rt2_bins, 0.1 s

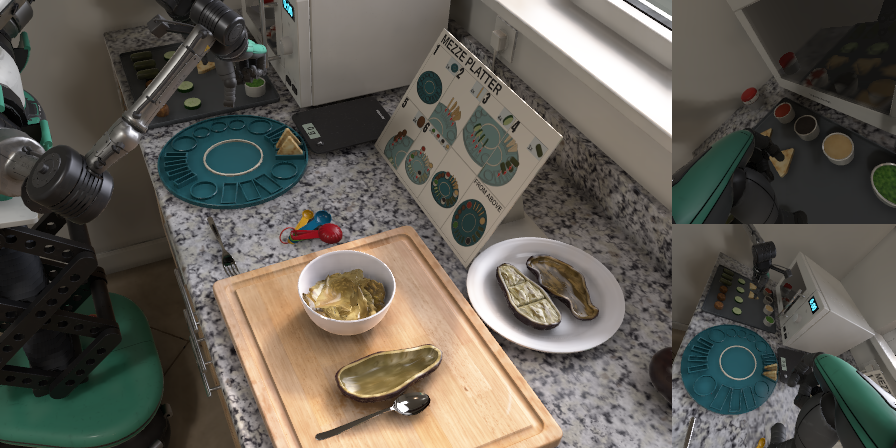R 472 -331 290, 0 0 -100, 50 87 0, 29, tips 16 16 107, 16 78 108, 6 43 75, -10 41 66, -21 39 59. L 538 195 95, 10 -10 -99, -37 -93 5, 44, tips 15 -6 124, 15 -88 126, 6 -43 74, -10 -40 66, -22 -39 60. Base. Camera 211 -1401 973, 29 68 -67, 92 -39 0

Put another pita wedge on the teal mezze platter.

0 128 128 128 128 128 128 178 128 128 128 128 128 128 128 128 128 128 128 128 128 128 128 123 147 123 133 137 147 136 128 128 128 128 128 128 128 128 128 128 128 128 128 128 128 128 128 128
